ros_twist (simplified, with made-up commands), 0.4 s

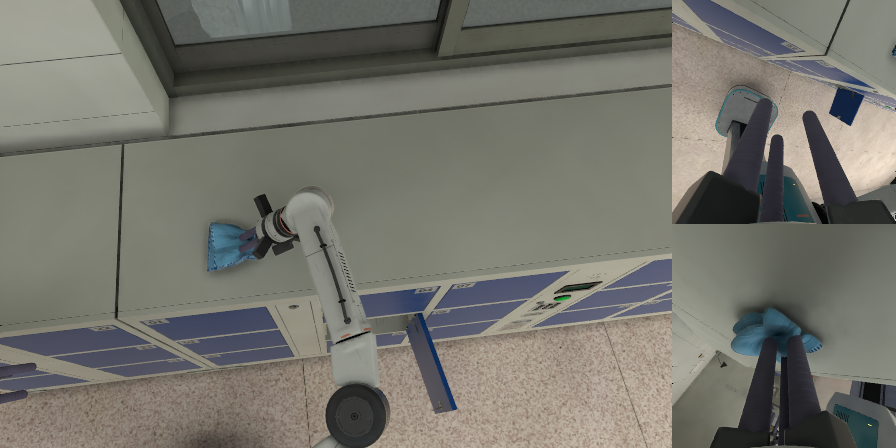R 735 -171 1027, -6 65 -76, 7 -76 -65, 16. L 401 197 1144, 24 -24 -94, 66 -66 34, 44. Camera 343 -408 2153, 37 3 -93, 6 -100 0

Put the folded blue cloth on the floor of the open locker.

right_twist: {linear: {x: 0.001, y: 0.002, z: 0.120}, angular: {x: 0.00, y: 0.00, z: 0.00}}
right_gripper: {position: 0.008}
left_twist: {linear: {x: 0.001, y: -0.002, z: 0.000}, angular: {x: 0.00, y: 0.00, z: 0.00}}
left_gripper: {position: 0.044}
